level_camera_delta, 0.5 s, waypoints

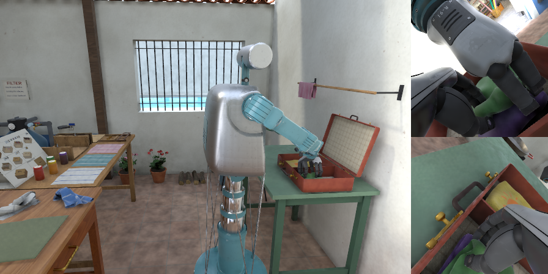R 597 625 1356, 2 98 -20, -8 20 98, 28, tips 15 26 124, 21 68 125, 4 68 125. L 670 626 1360, 2 98 -21, -8 21 97, 28, tips 16 -26 125, 21 -68 125, 4 -69 126. Base. Camera 682, 0 27 96, 100 0 0

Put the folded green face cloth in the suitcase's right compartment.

R500498502500500500501t501501500i500501500m500502500 L500498503500500500503t500502500i500498500m500499499 B500500500
